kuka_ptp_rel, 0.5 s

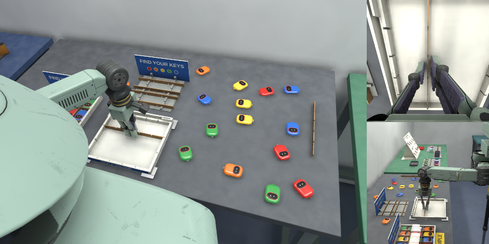R joints -87 102 92 117 80 83 61, 612 206 23, 0 0 -100, -100 0 0, 12. Torso joints 616. Base. Camera 117 -201 736, 60 26 -75, 30 -95 -9

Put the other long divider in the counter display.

PTP_REL {A1 -0.15, A2 1.53, A3 -2.43, A4 -0.24, A5 -2.43, A6 1.48, A7 0.12}
GRIP(12.0)
